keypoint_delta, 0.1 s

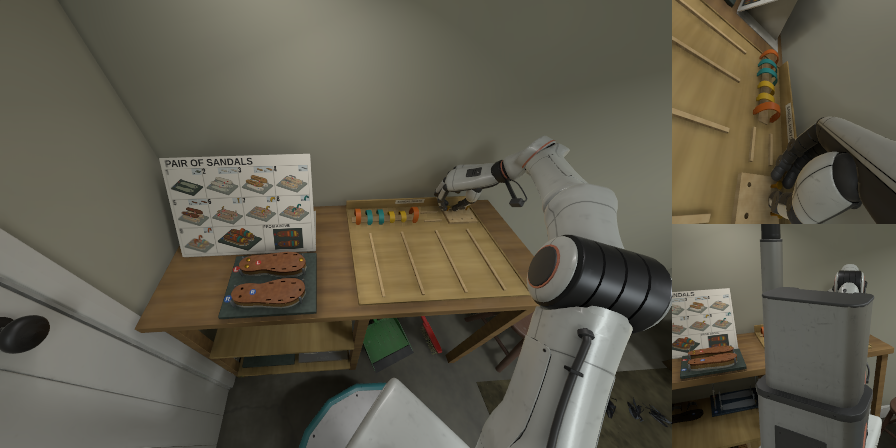R 418 545 615, 13 96 25, -90 1 44, 13, tips 21 49 177, 34 84 178, 9 84 178, -14 57 94, -31 55 84. Base. Head 43 46. Camera 1389, 0 72 69, 100 0 0

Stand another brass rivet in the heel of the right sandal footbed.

R500500500493500503507500497t500505500i500496500m500495500r500501499l501500500 B500500500
